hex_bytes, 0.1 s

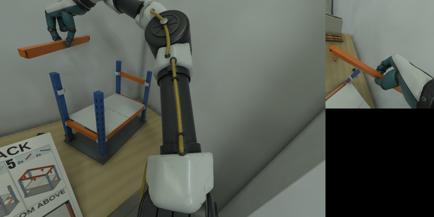R -327 114 507, -7 100 1, -100 -7 6, 9, tips 15 35 124, 24 58 126, 5 59 125, -9 41 58, -20 38 54. Base. Head -76 29. Camera 555, 10 53 84, 98 -20 0

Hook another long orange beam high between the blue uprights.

70D7BA8758297C18D3FFF800800800800800800800800800800800800800800800800800800800800
